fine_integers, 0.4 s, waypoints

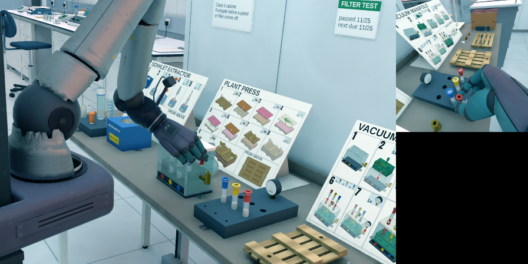R 489 -17 938, 66 -15 -73, -22 -98 0, 1, tips 15 35 124, 16 58 125, 7 44 65, -10 42 57, -22 41 52. Base. Camera -375 -707 1340, 74 61 -29, 65 -76 7
48877,-1664,93767,28361,-3118,11139,106,1538,3530,12389,1579,5828,12513,659,4445,6486,-1001,4231,5721,-2158,4147,5216,0,0,0

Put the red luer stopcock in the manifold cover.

53241,8629,97767,28220,-3622,11104,0,1617,4326,12156,1781,4939,12231,661,4523,6271,-1003,4235,5675,-2114,4139,5228,-6,43,1
